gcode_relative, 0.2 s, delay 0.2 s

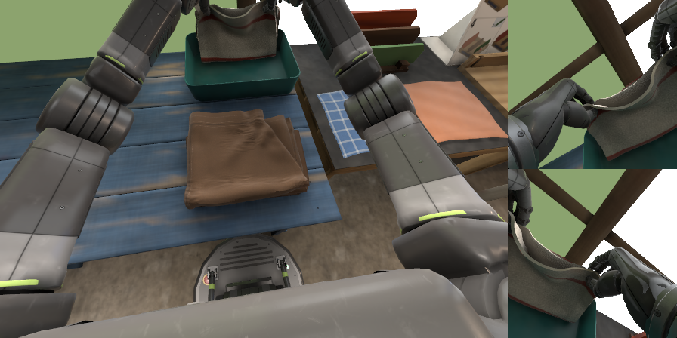R 837 -149 931, 47 8 -88, 88 7 48, 4, tips 20 46 120, 24 65 126, 5 64 126, -13 57 122, -28 59 109. L 834 32 930, 48 -9 -87, -88 3 -48, 2, tips 15 -46 121, 16 -64 126, 3 -62 126, -13 -54 122, -28 -56 109. Base. Head -8 52. Camera 175 -11 1199, 42 -8 -90, -13 -99 3

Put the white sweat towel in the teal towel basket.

T1 G91 G1 X-10.9 Y0.1 Z-7.2 A0.2 B0.7 C0.0 S0.0
T2 G91 G1 X-11.4 Y-0.4 Z-7.3 A-0.4 B0.7 C0.0 S0.0
